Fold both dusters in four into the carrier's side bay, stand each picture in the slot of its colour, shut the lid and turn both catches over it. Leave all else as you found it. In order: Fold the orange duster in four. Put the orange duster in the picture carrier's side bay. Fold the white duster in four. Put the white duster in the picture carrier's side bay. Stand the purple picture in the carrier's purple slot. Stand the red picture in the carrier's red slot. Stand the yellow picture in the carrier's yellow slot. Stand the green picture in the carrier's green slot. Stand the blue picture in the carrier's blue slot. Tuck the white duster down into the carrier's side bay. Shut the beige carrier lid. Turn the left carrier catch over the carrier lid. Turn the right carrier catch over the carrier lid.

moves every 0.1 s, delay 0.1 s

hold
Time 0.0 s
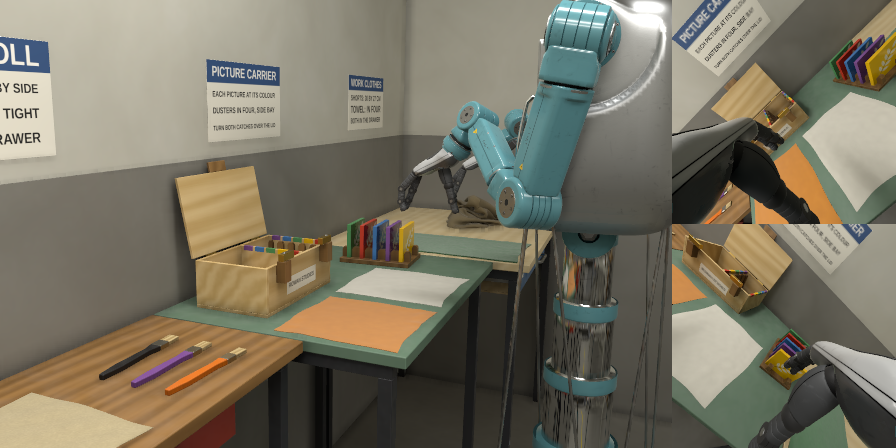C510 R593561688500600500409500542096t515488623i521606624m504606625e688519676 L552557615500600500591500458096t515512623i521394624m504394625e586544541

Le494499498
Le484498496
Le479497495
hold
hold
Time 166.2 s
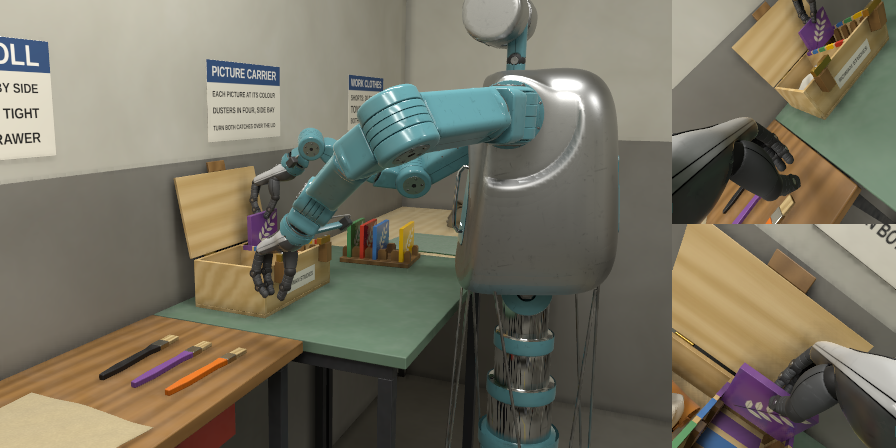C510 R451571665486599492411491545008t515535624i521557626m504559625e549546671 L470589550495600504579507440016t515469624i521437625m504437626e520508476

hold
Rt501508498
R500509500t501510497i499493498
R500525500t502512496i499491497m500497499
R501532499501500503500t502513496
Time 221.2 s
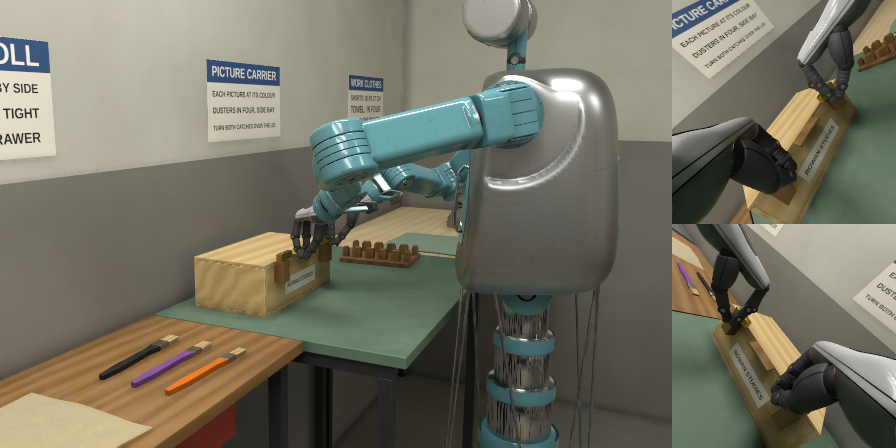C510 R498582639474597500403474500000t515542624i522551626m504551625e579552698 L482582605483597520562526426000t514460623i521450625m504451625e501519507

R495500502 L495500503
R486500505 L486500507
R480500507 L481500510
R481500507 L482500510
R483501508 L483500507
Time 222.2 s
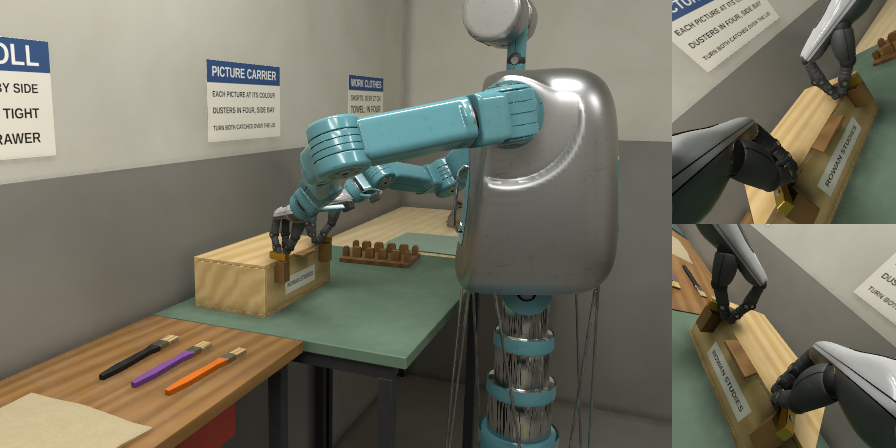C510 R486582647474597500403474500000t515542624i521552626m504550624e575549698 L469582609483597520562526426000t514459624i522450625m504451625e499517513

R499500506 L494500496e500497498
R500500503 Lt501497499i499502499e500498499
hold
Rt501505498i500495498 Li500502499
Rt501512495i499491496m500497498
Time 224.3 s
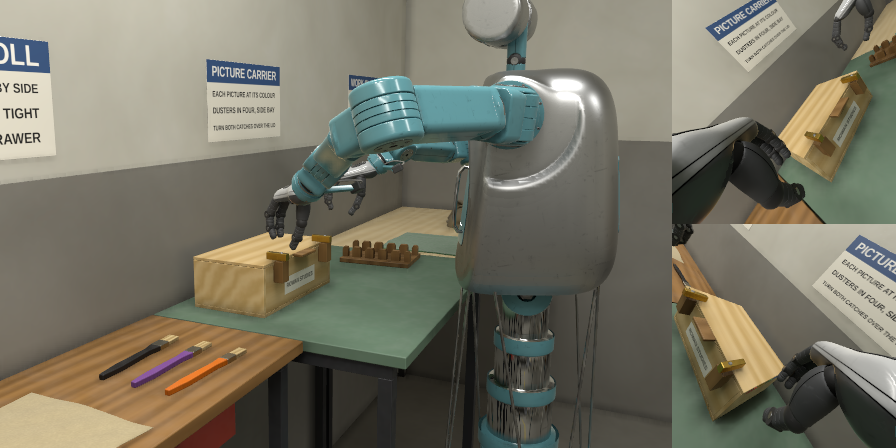C510 R502567672474597500403474500040t515519624i521574625m504574625e597531717 L473567574483597520562526426040t515481624i521426625m504426625e516504480

hold
L500500500
hold
hold
hold
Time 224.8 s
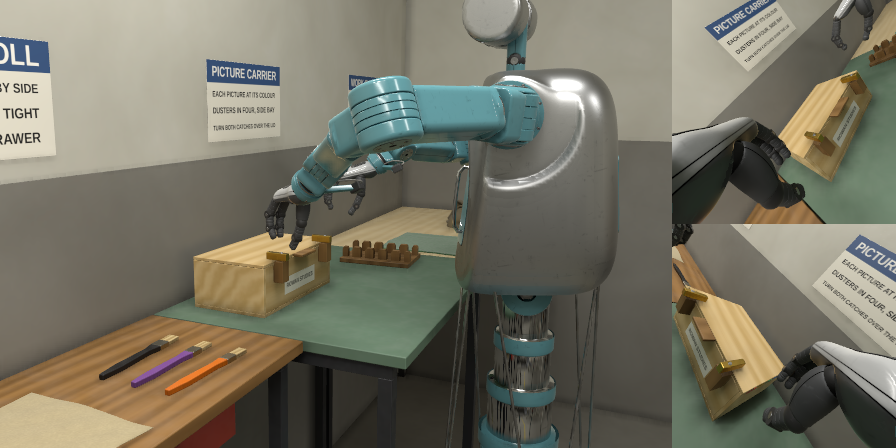C510 R502567672474597500403474500040t515519624i521574625m504574625e597531717 L473567574483597520562526426040t515481624i521426625m504426625e516504480

hold
hold
hold
hold
hold
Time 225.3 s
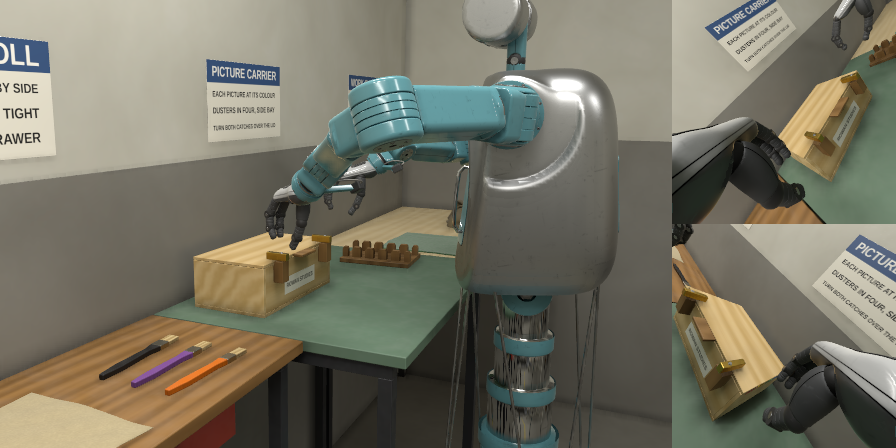C510 R502567672474597500403474500040t515519624i521574625m504574625e597531717 L473567574483597520562526426040t515481624i521426625m504426625e516504480

done
